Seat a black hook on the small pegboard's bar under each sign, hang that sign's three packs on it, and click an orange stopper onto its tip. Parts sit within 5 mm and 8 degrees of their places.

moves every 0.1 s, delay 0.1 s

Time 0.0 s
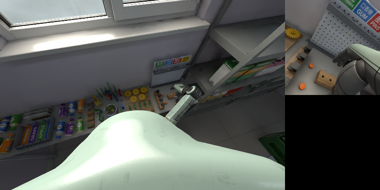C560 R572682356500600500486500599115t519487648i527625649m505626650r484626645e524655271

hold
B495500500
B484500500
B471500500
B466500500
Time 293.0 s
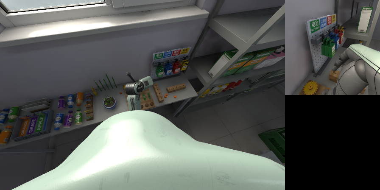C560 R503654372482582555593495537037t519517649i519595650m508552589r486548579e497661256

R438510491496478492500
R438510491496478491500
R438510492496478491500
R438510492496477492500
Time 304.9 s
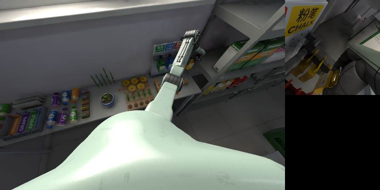C560 R606637412503600492595500531029t519522649i519589650m508552587r486549578e540602328

R495497514500502499500t501502500
R495499517
R496499516500501499500
R496499512
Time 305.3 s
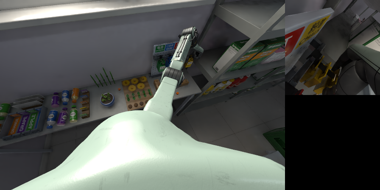C560 R604637418503600492596499529029t519522649i519589650m508552588r486549578e539594333

R497500507
hold
hold
Ri500498500
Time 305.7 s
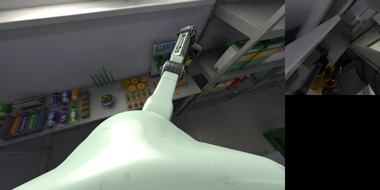C560 R603637421504600491596498528029t520522649i519589650m508552588r486549578e538588335

Rt500501500i500499500
Rt500499500i500500499
Ri500501500
Rt500499500
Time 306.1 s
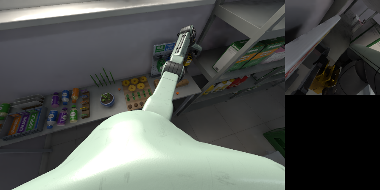C560 R603637421504600492596498528030t520522649i519589650m508552588r486549578e538588335

Rt500499500i500501500
Rt500498500i500502500
Rt500495500i500506500
Rt500496500i500505500m500500501r500500501
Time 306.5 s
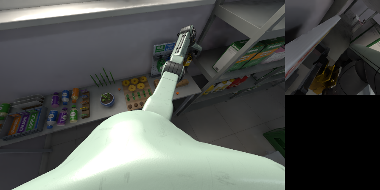C560 R603637421504600492596498528033t519520649i519591650m508552588r486549578e538588335

Rt500498500
Ri500500499m500500501r500499502
R500497500i500499500
R500494500
R500488501m500500501
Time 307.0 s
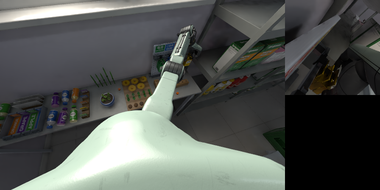C560 R603636421504600492596498528037t519517649i519595650m508552589r487548580e538588335

R499482501
R499476502
R499471502
R499472501
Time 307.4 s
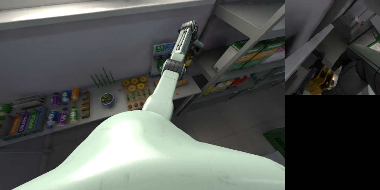C560 R603629422504600492596498528037t519517649i519594650m508552590r487548580e538585336

R499478501
R499487500
R500495500
hold
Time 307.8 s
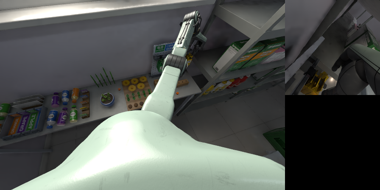C560 R603619422504600492596498528037t519517649i519594650m508552590r487548580e539580337

R500500500
hold
Rt500499500i501503501m499500502
Rt500491501i503512502m499503518
Rt500480501i505522501m498520543
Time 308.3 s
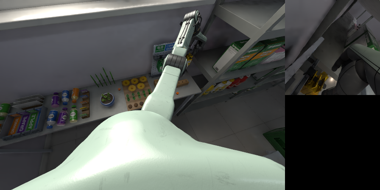C560 R603619422504600492596498528038t519517649i519595650m508552590r487548580e539580337

Rt500475499i507521499m500558554
Rt500480497i508517497m501561539
Ri506509498m502549515
Rm501524501
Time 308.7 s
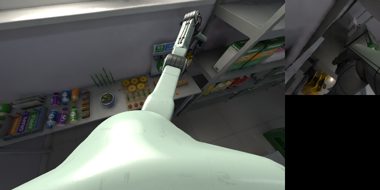C560 R603619422504600492596498528099t519492649i527618651m507601648r487548580e539580337

Rm501511499
hold
Rm500502500
R500500499t500506501i500495501m500497500
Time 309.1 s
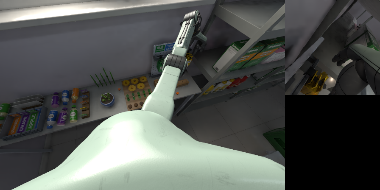C560 R603619422504600492596498528115t519487647i530625649m508625650r487548580e539580337

R500502497500499500500t500510501i500492501m500493500
R500504494500498500500t500512501i500490500m500490500
R499507488500497501500t500511500i500490500m500489500
R498511483500496501500t500511500i501490500m500489500
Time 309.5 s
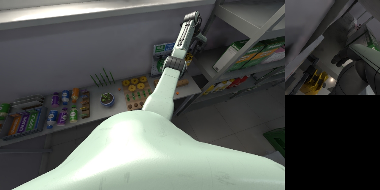C560 R603620421504600492596498530101t519497649i530617650m508619650r487548580e539584336

R498513479501495501500t500511500i501490500m500489500
R498514478501494501500t500511500i500489500m500490500
R498514478500493501500t500511500i500489500m500490500
R499514477500494501500t500510500i500489500m500489500
